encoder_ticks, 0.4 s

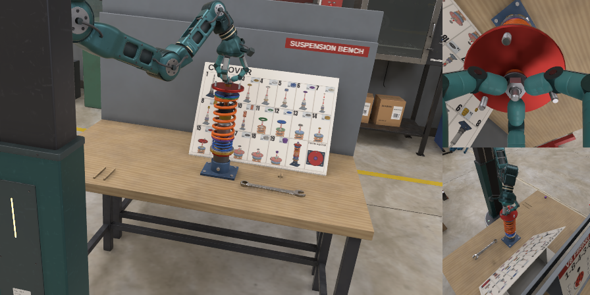R joints 31 60 73 -21 -98 -156, 564 -333 353, 0 0 -100, -43 90 0, 20, tips 0 -19 136, 16 9 136, -15 9 136. Torso joints 654. Base. Camera -887 -551 692, 92 14 -37, 18 -98 9
2395,2733,2879,1804,933,277,20,0,-19,136,16,9,136,-15,9,136,654,0,0,2048

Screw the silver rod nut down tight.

2368,2791,2737,1619,859,579,0,0,-12,133,6,4,131,-5,3,131,654,0,0,2048
